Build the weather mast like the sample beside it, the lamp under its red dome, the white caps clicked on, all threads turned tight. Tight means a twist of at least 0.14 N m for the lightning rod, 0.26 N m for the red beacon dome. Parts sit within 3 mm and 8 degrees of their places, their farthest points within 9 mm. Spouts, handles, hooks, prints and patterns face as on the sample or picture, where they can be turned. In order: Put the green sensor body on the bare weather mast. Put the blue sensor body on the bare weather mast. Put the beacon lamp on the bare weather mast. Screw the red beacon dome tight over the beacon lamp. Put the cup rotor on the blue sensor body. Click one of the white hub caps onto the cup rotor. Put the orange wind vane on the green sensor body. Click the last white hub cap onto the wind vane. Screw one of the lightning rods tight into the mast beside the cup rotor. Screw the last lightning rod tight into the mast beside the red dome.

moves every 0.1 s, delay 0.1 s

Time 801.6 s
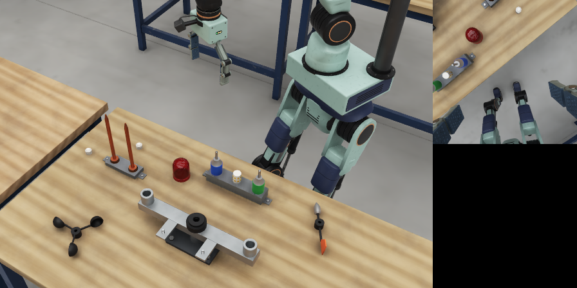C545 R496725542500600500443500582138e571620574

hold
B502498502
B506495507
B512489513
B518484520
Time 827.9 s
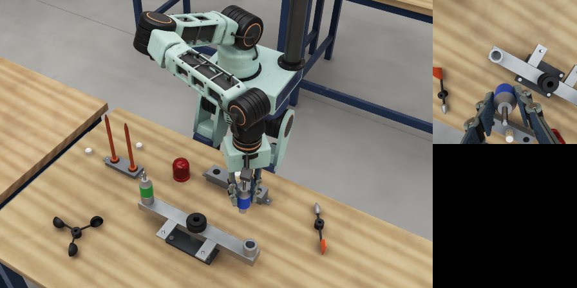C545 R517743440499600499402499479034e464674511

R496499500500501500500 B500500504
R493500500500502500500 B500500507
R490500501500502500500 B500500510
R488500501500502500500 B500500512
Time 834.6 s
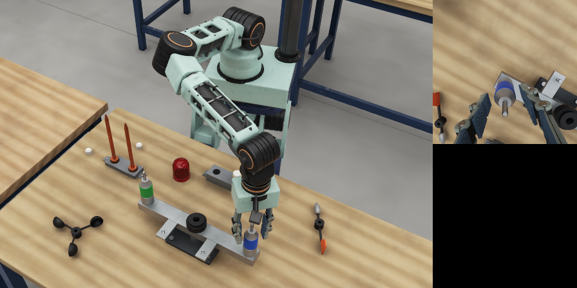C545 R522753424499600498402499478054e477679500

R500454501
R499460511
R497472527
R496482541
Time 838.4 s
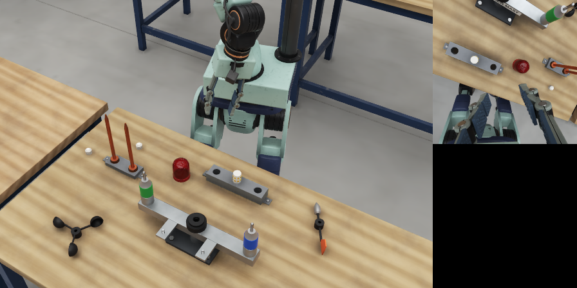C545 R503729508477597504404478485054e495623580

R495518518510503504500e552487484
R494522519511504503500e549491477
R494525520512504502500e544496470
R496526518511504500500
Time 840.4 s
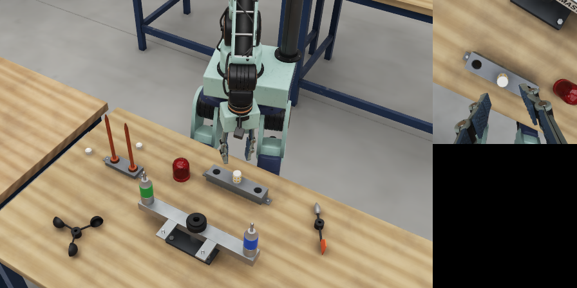C545 R516763493499600501402499479054e520622545

R501501498499500499500
hold
R500500500
hold
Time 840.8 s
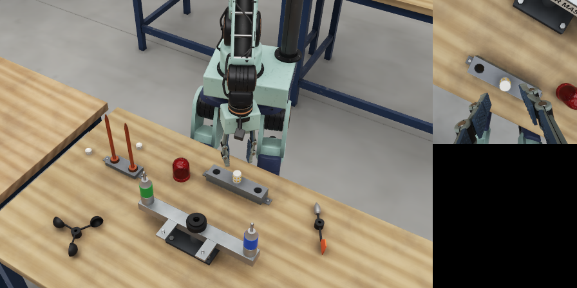C545 R517763492500600500402500479054e520623545

hold
R500504500500500500483
R500510500
R500518499
R501525499
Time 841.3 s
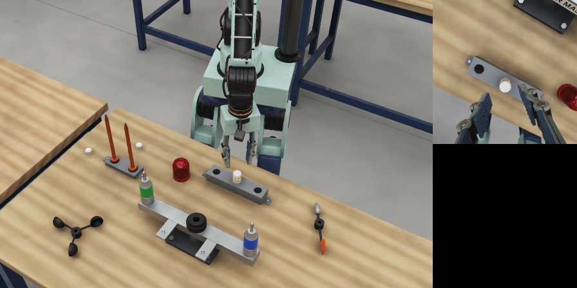C545 R517766492500600500402500479040e519624541

R501528500
R500527500
R500521501
R500513500
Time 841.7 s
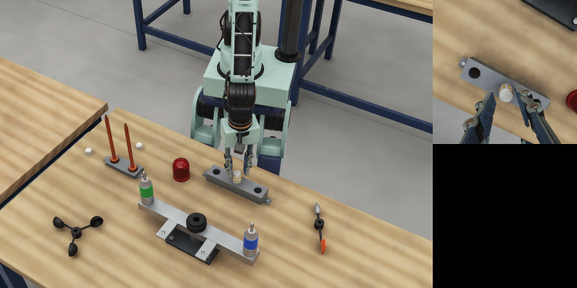C545 R517778492500600500402500479037e519629530

R500505500
R500501500
hold
hold
R499500501
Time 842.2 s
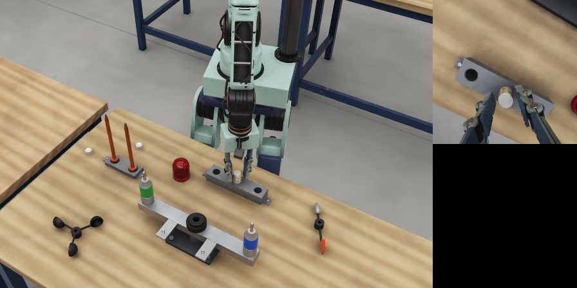C545 R517781492500600500402500479037e519630529

R498501501
hold
hold
hold
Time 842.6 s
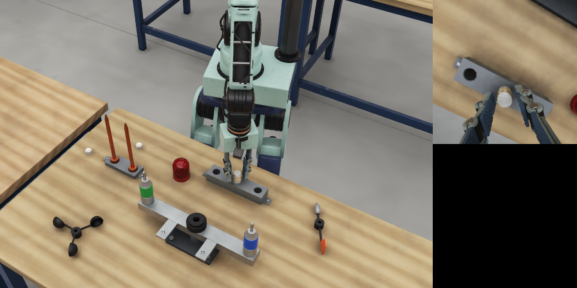C545 R516781492500600500402500479037e518630528

R500500501500500500477
hold
hold
hold
hold
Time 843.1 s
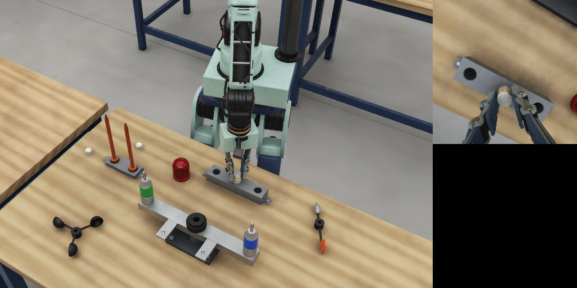C545 R516781492500600500402500478023e518630529

hold
R500496500
R500490500
R499481499
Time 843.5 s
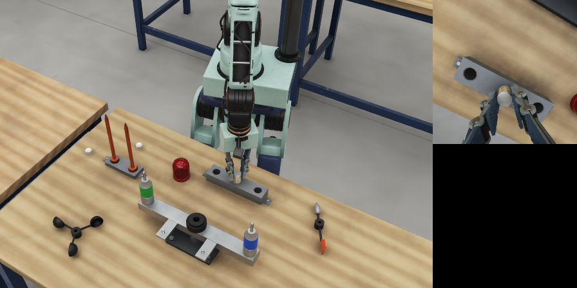C545 R516780492500600500402500478023e518629531

R499470498
R495464491
R488463480
R482466470
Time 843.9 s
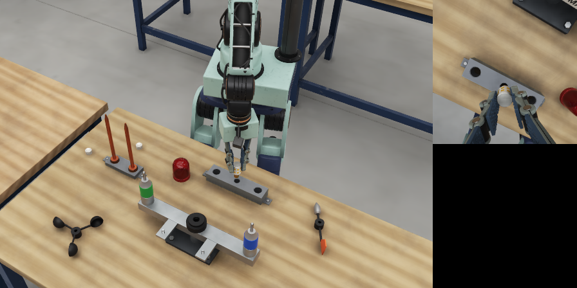C545 R515766489500600499402500479023e518624542

R478470463
R477476461
R476480459
R475484457
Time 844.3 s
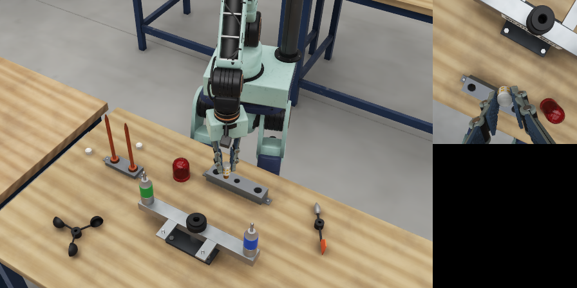C545 R505754473500600500402500478023e515626538

R474488456
R474494456
R474500456
R479508463
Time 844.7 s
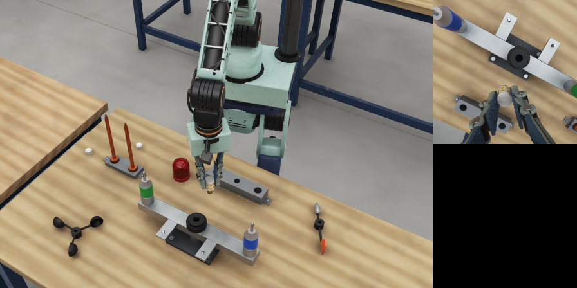C545 R493749454500600501402501478023e510633525

R485516475
R493519487
R498516496
R500511500
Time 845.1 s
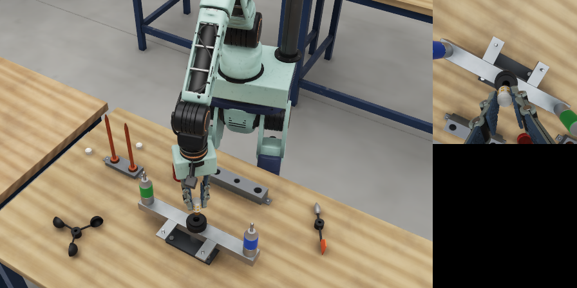C545 R488756445500600500402500478023e507639517

hold
hold
hold
R500501500
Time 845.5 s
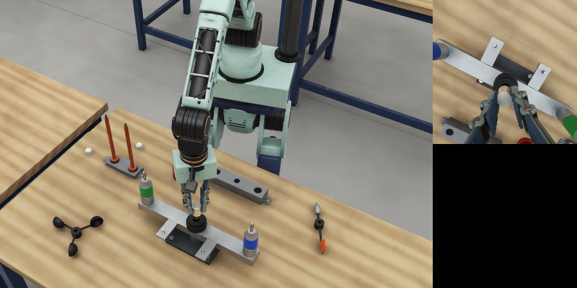C545 R488758445500600500402500478023e507639517

R500503500
R500505500
R500506500
R500506500
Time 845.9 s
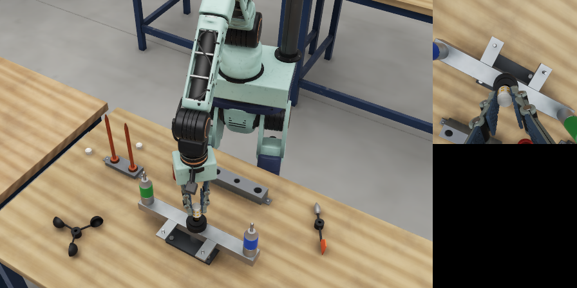C545 R488760445500600500402500478023e507640516

R500505500
R500505500
R501506500
R500500499
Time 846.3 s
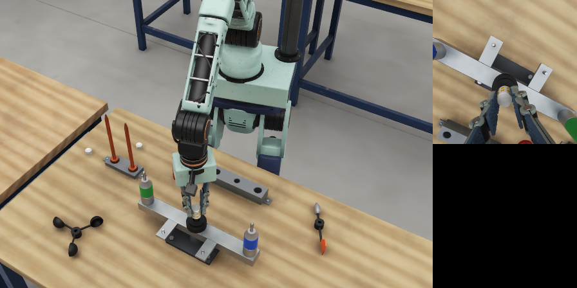C545 R487761445499600500402499478023e507640515

R501500499
hold
hold
hold
hold
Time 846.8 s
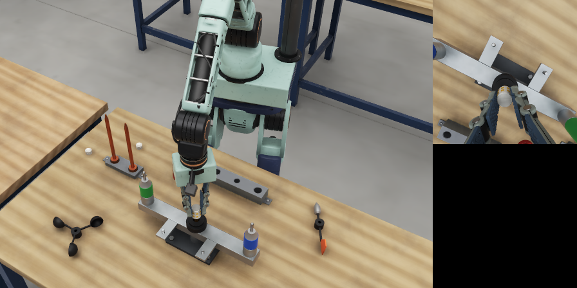C545 R487761445500600500402500478023e507640515

R501501500
R501503500
R501506500
R501511499
R501516499
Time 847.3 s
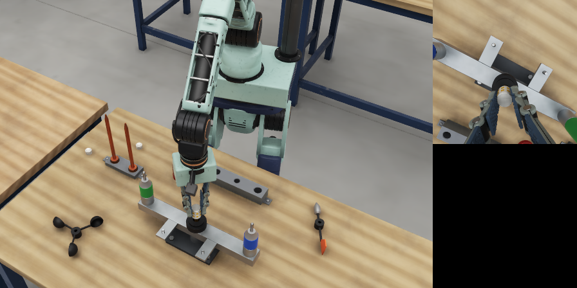C545 R487761445499600500402499478023e507640515

R502521499
R502524500
R501520500
R501517501
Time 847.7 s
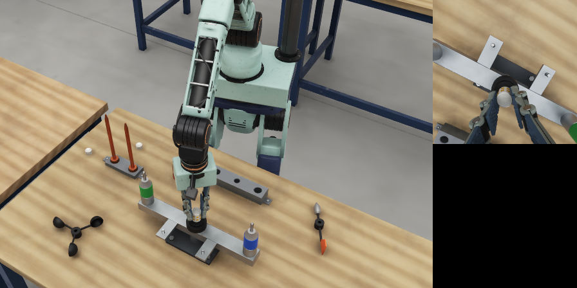C545 R487765445499600499402499478023e506642513

R501515500
R501514500
R501510500
R501506500
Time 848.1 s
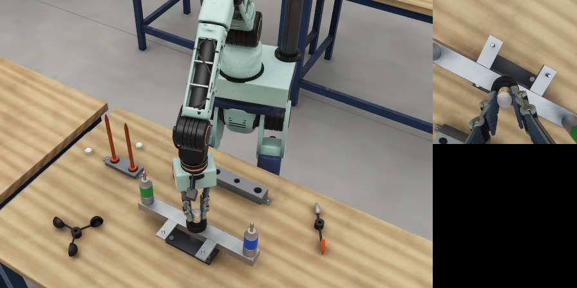C545 R487765445499600499402499478023e506642513

R501504500
R501502500
hold
hold
R501502500501499500510
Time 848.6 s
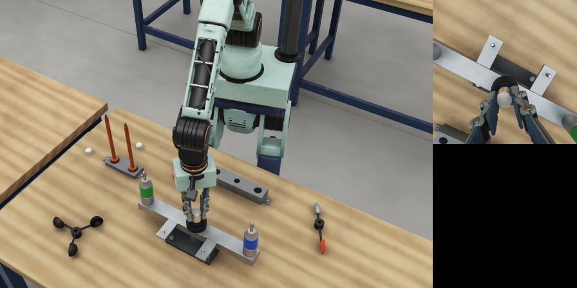C545 R487765445499600499402499478023e506642514

R501502500501499500508
hold
hold
R500497500
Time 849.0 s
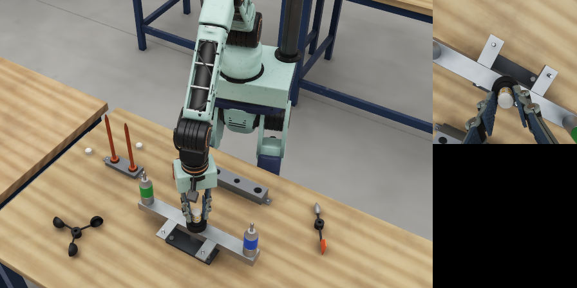C545 R488766445499600500403499478031e507642513

R500494500
R500489500
R500484500
R500483500
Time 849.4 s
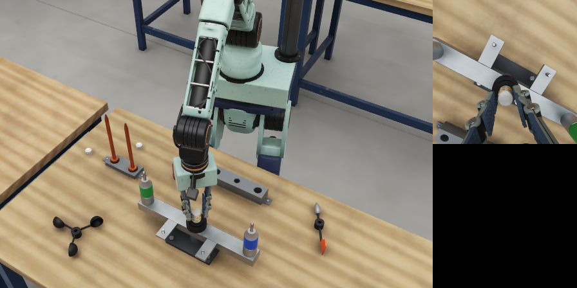C545 R488762445499600500403500478031e507641515

R500487500
R500493500
hold
hold
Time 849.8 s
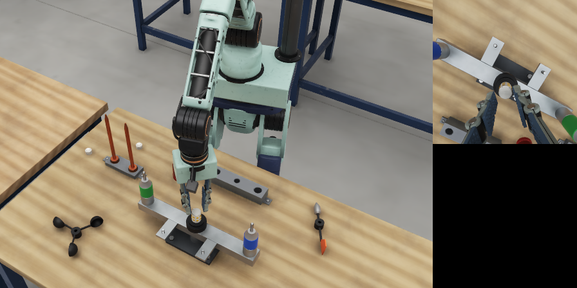C545 R488757445499600500403499478031e507639517

hold
R500500500500500499476
hold
hold
hold
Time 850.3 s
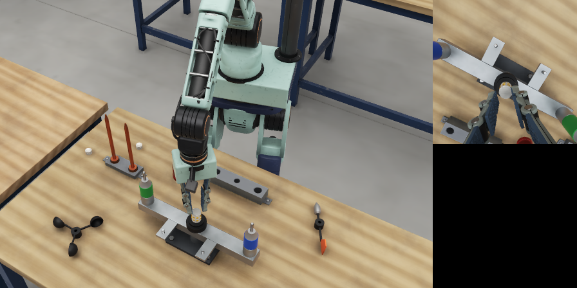C545 R488757445500600500403500478014e507639517

hold
hold
R500502500
R500504500
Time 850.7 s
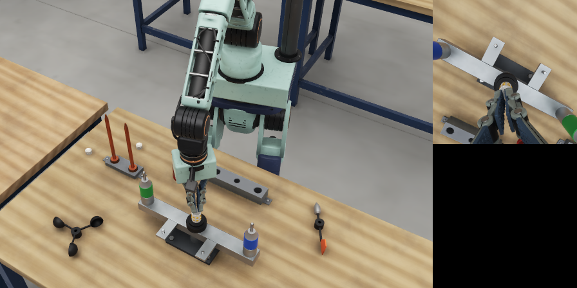C545 R488758445500600500403500478004e507639517

R500507500
R500510500
R500511500
R500513500
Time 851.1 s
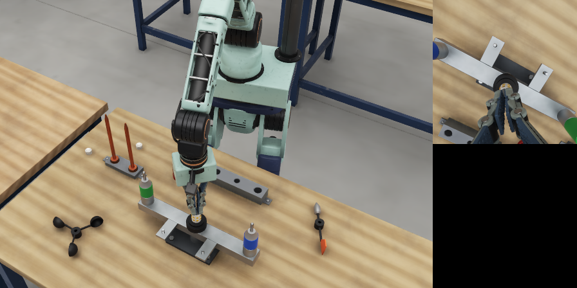C545 R488760445500600500403500478003e507640516

R501516500500501500500
R501519499
R501520499
hold
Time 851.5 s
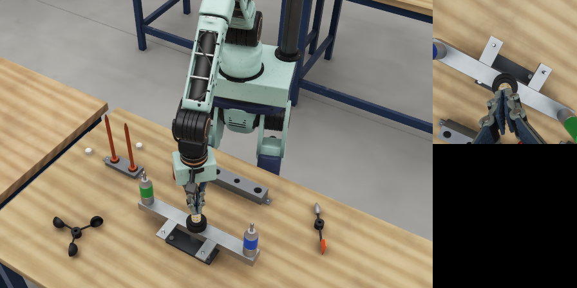C545 R487760445499600499402499478001e507640515

R501517499
R501512499
R501508499
R501504499
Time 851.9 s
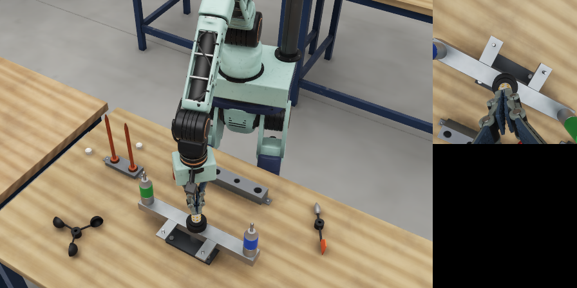C545 R487760445500600500402500478001e507640516

R501503499
R502502499
hold
hold
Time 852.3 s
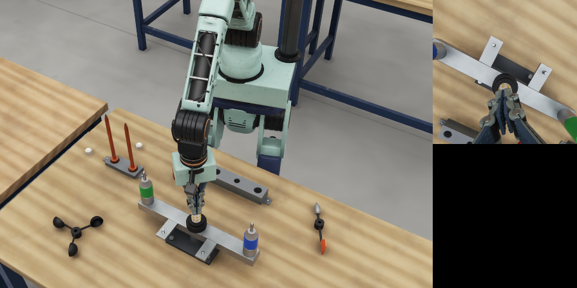C545 R488760445500600500402500479004e507640516

hold
R500500500
hold
hold
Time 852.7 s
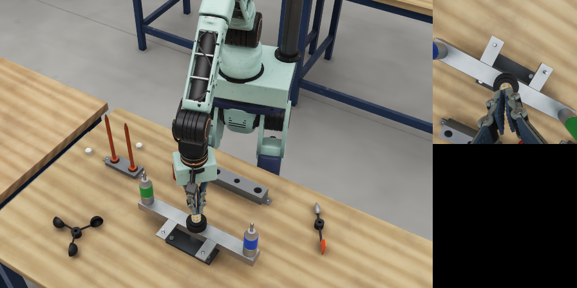C545 R488760445500600500402500478004e507640516

hold
hold
R500495500500499500540
R499488501500497500540
R498480507500493500540
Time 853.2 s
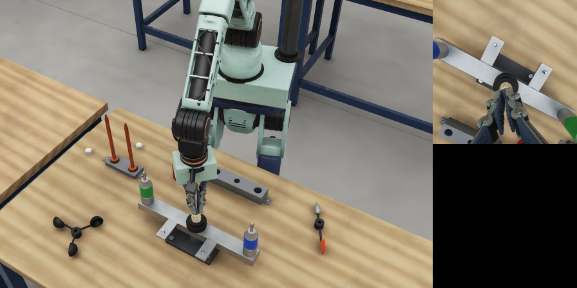C545 R488758445500600500403500476013e507639517

R496477516500488500540
R494481528500484500540
R492487536500482500530
R491494540500481500500
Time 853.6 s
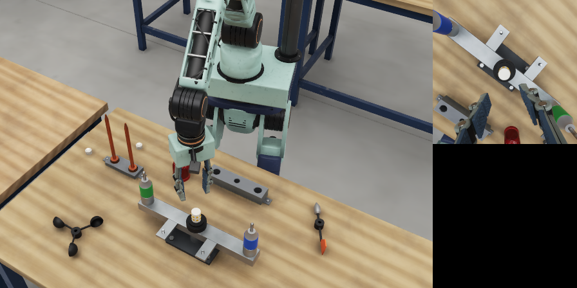C545 R485749456500600499411500455068e506631529

R491499541501482500500
R490504541501482500500
R491506540501482500500
R491509540501482500500
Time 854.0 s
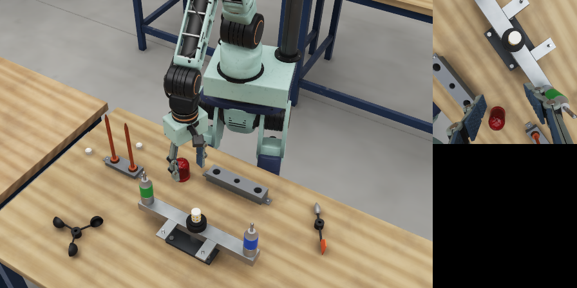C545 R481750474500600500426500432069e506626540

R490511540501481500500
R490513540500481500500
R491516538500482500500
R492520535501482500500
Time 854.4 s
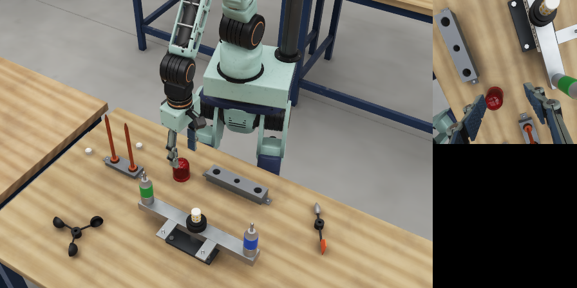C545 R477756492500600499448499414069e505623548

R493523532501482500500
R494526526501483500500
R496527518500485501500
R498523508500491501500
